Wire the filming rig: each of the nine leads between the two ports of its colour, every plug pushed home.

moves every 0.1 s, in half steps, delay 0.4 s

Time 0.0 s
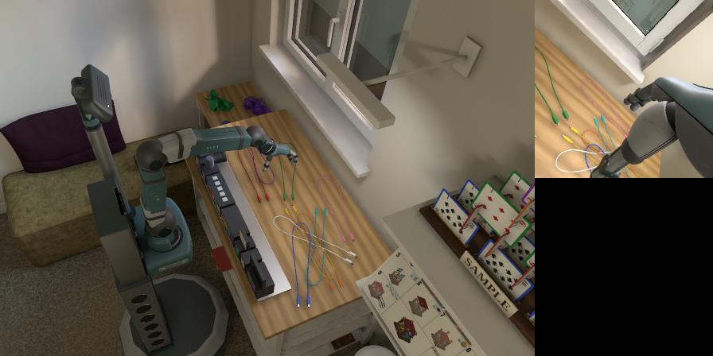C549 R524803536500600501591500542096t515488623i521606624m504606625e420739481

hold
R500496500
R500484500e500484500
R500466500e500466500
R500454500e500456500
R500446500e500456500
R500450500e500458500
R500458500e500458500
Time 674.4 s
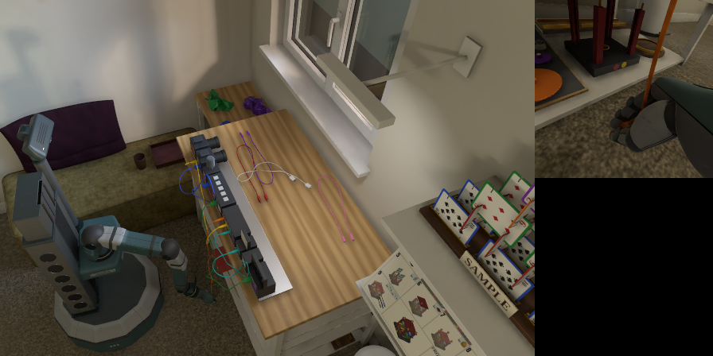C549 R445999519526588540580504440000t516539624i524552625m506555626e403929513

R500496500t501520492i498490496m500488494
R500490500t501522491m499487493
R499480498t501523490i497489495m499485492
R496470498
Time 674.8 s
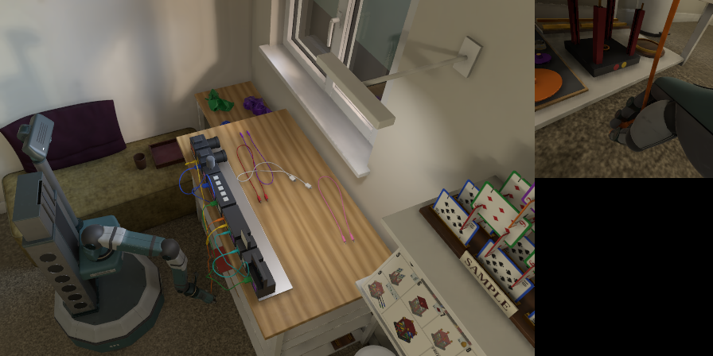C549 R445999519526588540580504440000t516539624i524552625m506555626e403929513

R492462497501502504500t501519491m499487493
R481458493502504511500t501514494i498496499m498487494
R471454488502506517500
R461452483503506521500t502515494i498494498
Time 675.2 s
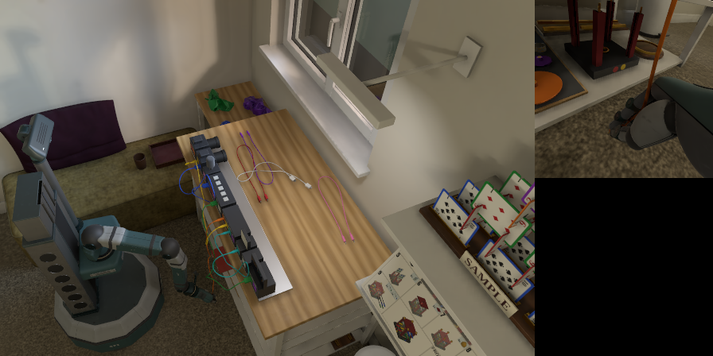C549 R445999518526588540580504440000t517543623i523547624m507557626e403927513

R457446482504508523500t502514494
R457436482504508523500t503517493i498493497m498485493
R457430482503506521500t503519491i498492496m498484492
R457426485503506521500t504522490i497491496m498483491
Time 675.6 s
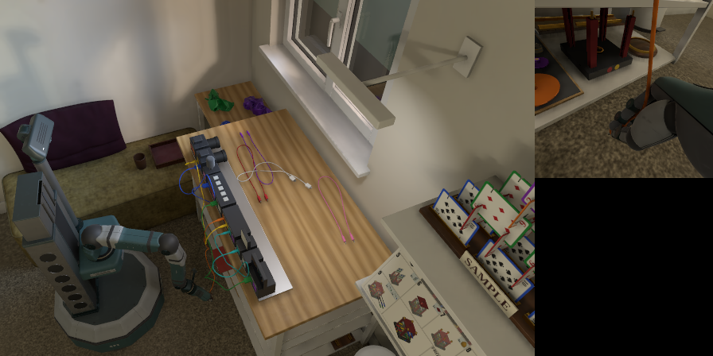C549 R440999516519590540577512438000t515543623i523548624m507558627e404915511

R457426485503506521500
R460428485502506520500t504517492i497492496m500490494
R467438487502504517500
R476456491502502511500m502490495
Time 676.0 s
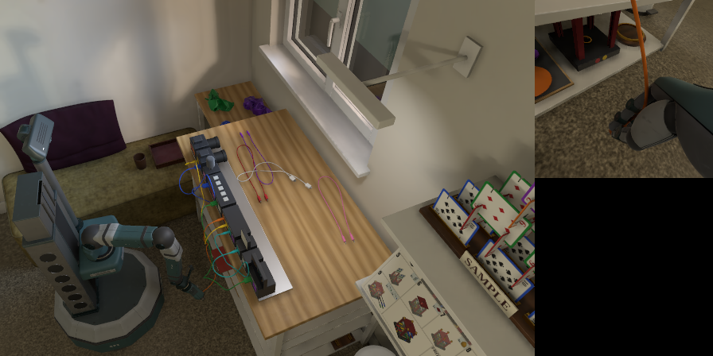C549 R430999512507591542571525434000t514546622i524546624m505552625e402897508

R486474493501502507500
R495488497
Rt503516492m498489494
Rt503517492i496491496
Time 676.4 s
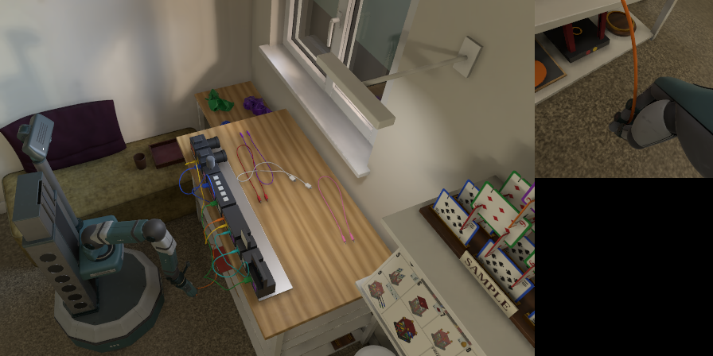C549 R421999509497590544564535432000t514548621i523546624m504551624e395879505

hold
hold
hold
Rt504516492
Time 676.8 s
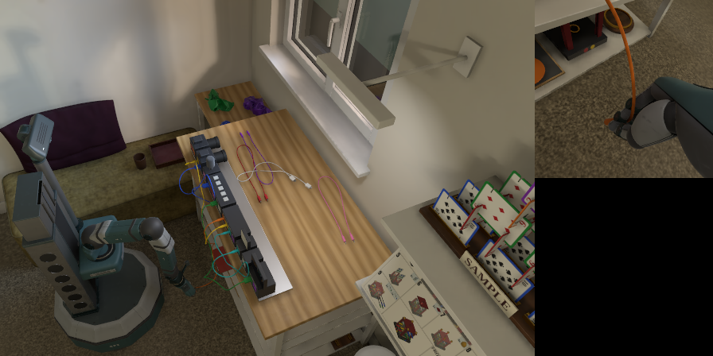C549 R420999509495590544563537432000t515548621i524547624m508552625e393875505

hold
R504506502
R508516503500498497500
R517530507499498493500
R526544509498496489500
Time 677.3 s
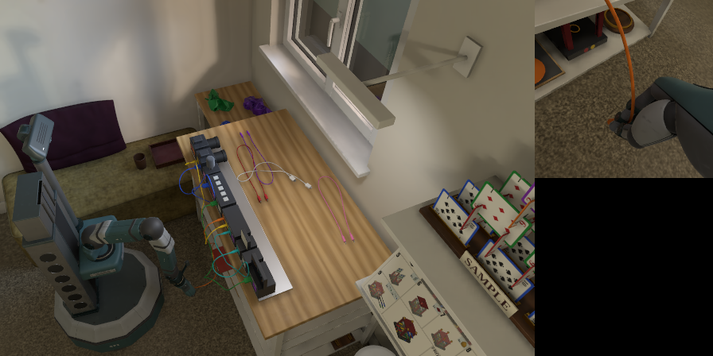C549 R420999509495590544563537432000t514548621i523548625m506552625e393875505

R532556512497494484500
R534562515498494483500
R534564515498496483500
R536566514498496483500
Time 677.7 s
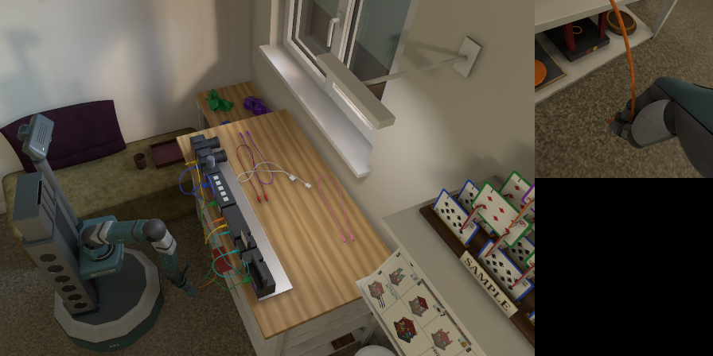C549 R423999510498590544565534432000t514548621i523548625m506552625e395879505

R536562514498496483500
R530556513498496483500
R526550512497496484500
R522544513498494486500
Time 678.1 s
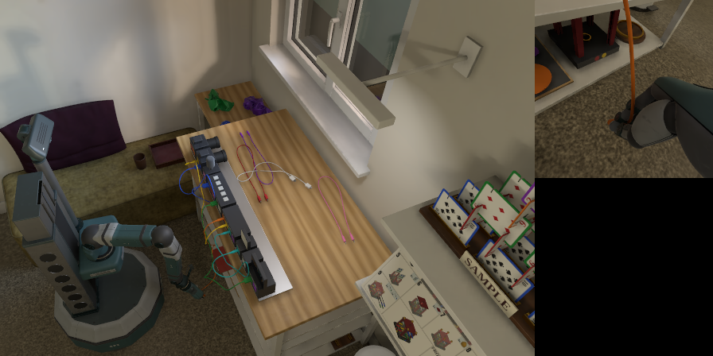C549 R430999513505591542571526434000t514548621i523548624m506552625e401894508

R520540514498494486500
R519538513498496486500
R518536511498496489500
R516532512498496489500
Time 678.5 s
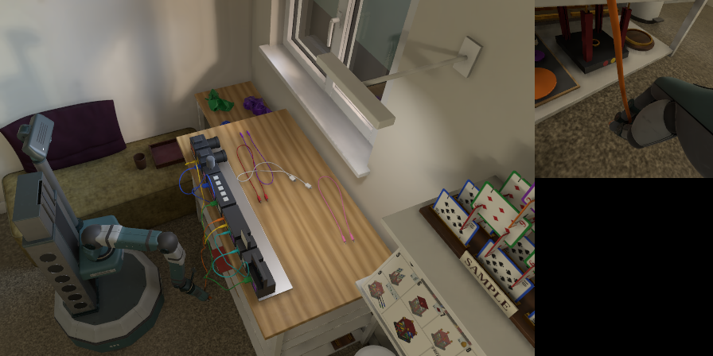C549 R438999516515590541576516437000t514548621i523548624m506552625e404910510

R514526509498496491500
R508520506499498493500
R504512505
hold
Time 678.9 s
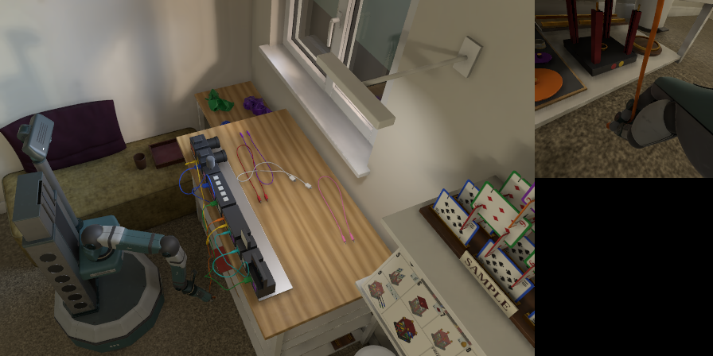C549 R442999519522589540579508440000t514548621i523548624m506552625e404922512

R500500500
hold
hold
hold
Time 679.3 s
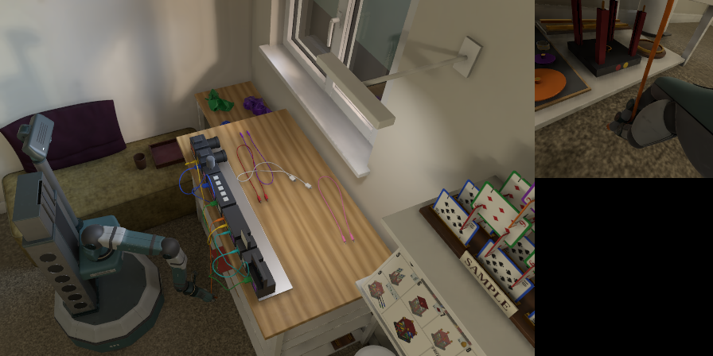C549 R444999520525588540581504441000t514548621i523548624m506552625e403928514

hold
hold
Rt503507496i499498498m500496496
Rt502486502i502514502m501512500
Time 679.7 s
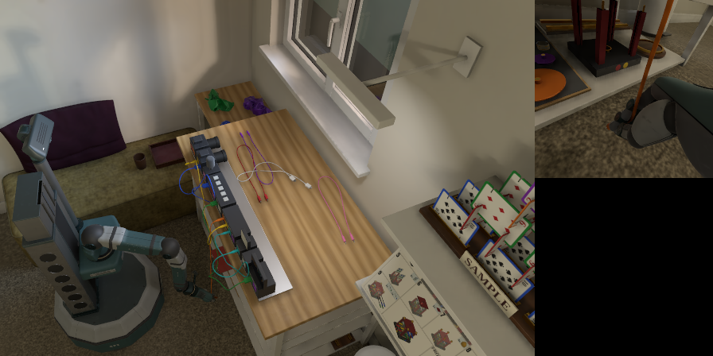C549 R444999520525588540580504441000t514548621i523548624m506552625e403928514

Rt501470504i502524502m501522501
Rt501468504i501527501m500520501
Ri499524499m500516501
Ri498517497m500508500
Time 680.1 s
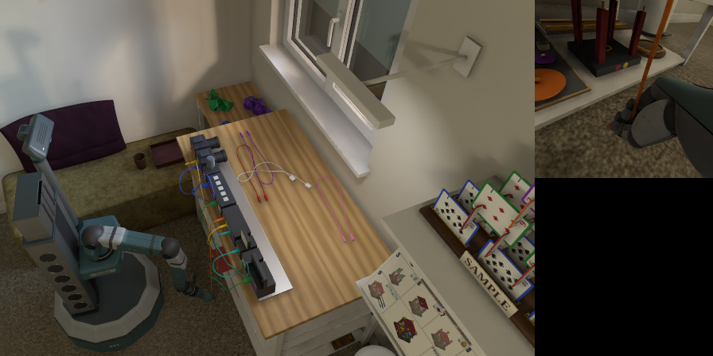C549 R444999520525588540580504441000t514548621i523549625m506553624e403928514

Ri498511498
Rm500502500
hold
Ri500501500
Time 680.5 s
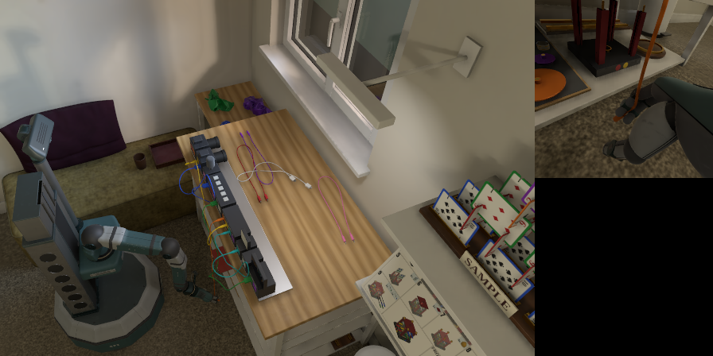C549 R444999520525588540580504441044t515518625i524578625m506575625e403928514

Ri501499501
Ri501497501
Ri501496501
Ri500496501
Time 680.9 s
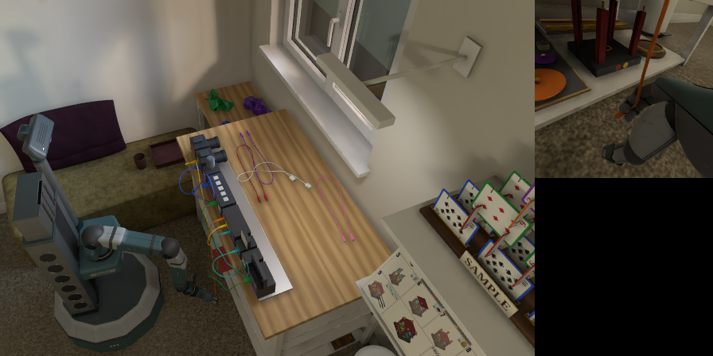C549 R444999520525588540580504441051t515516625i523584624m506579626e403928514

Ri500496500m500499499
Ri500496500m500499500
hold
Ri500498500
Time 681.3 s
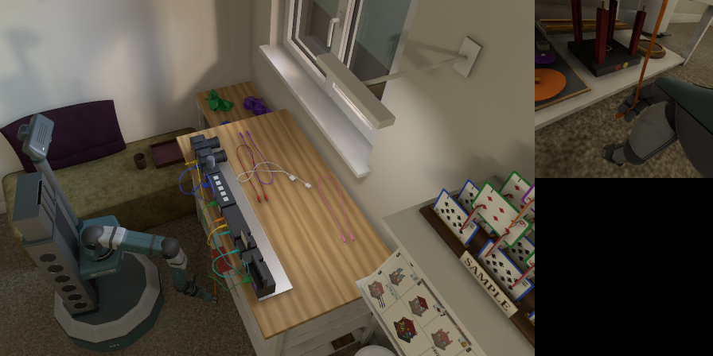C549 R444999520525588540580504441050t515515625i524582625m506578626e403928514

hold
hold
Rm498507500
Rm498510501
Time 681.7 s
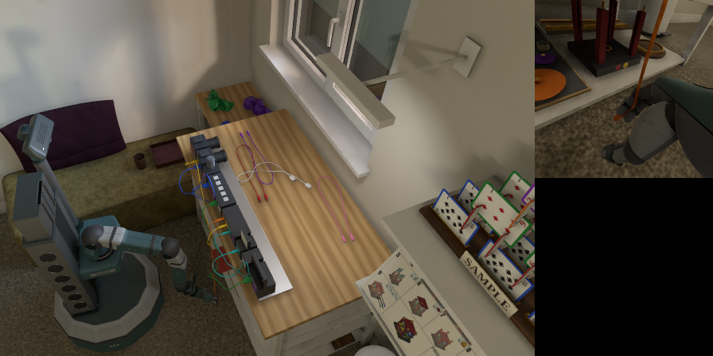C549 R444999520525588540580504441047t515515625i524578625m506577625e403928514

Rm498510501
Rm500510501
Rm500510500
Rm500510500
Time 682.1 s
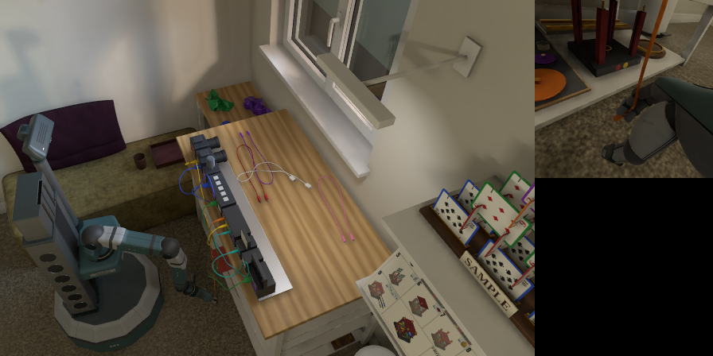C549 R444999520525588540580504441048t515515625i524577625m505580626e403928514

Rm500510500
Rm500510499
Rm500510499
Rm500510498
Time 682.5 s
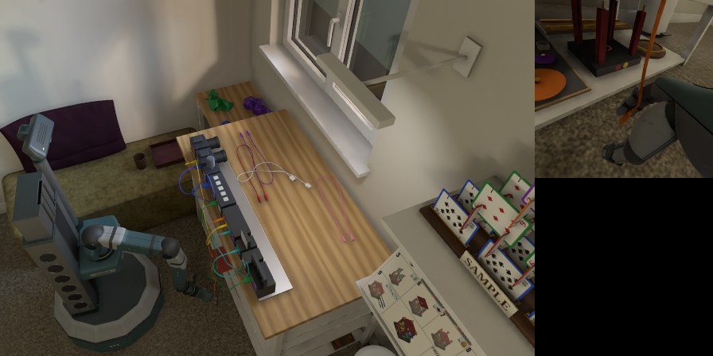C549 R444999520525588540580504441054t515516625i524577625m504592627e403928514

Rm500509498
Rm500508499
Rm500505499
hold
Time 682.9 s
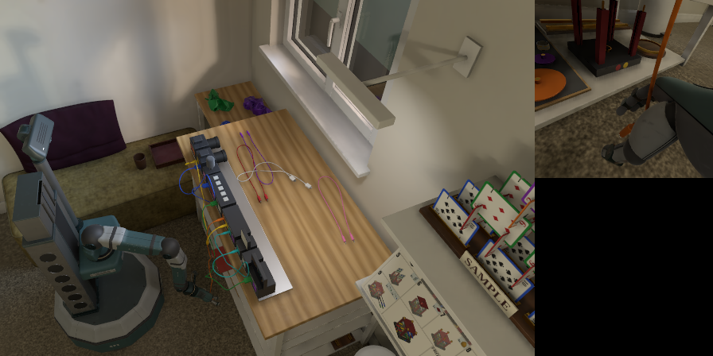C549 R444999520525588540580504441061t515515625i524577625m504606626e403928514

hold
hold
hold
hold
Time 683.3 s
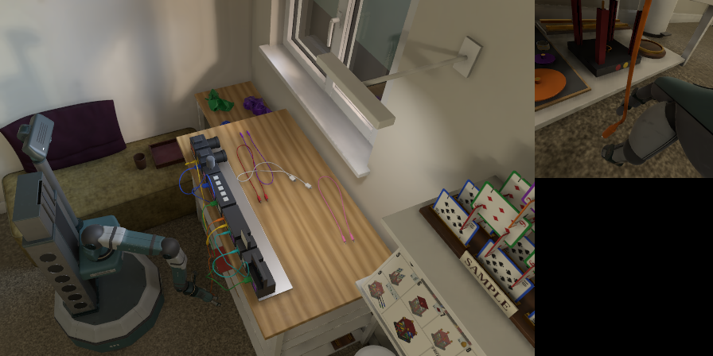C549 R444999520525588540580504441065t515515625i524577625m504615624e403928514

hold
hold
hold
hold
